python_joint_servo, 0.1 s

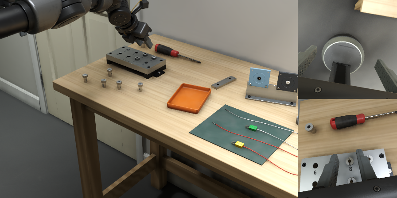R joints 94 1 -124 36 -38 6 130, 847 -133 87, 63 10 -77, 16 -99 0, 34. L joints 134 4 -120 108 -51 34 -166, 455 47 214, 0 0 -100, 0 -100 0, 110. Torso joints 653. Camera -102 -1106 669, 60 61 -51, 70 -71 -2
right.servo_j([1.647, 0.025, -2.168, 0.635, -0.656, 0.105, 2.276])
right.gripper.move(0.034)
left.servo_j([2.334, 0.069, -2.094, 1.888, -0.898, 0.589, -2.894])
left.gripper.move(0.110)
torso.move(0.653)

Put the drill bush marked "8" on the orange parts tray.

right.servo_j([1.632, 0.020, -2.170, 0.620, -0.649, 0.104, 2.272])
right.gripper.move(0.029)
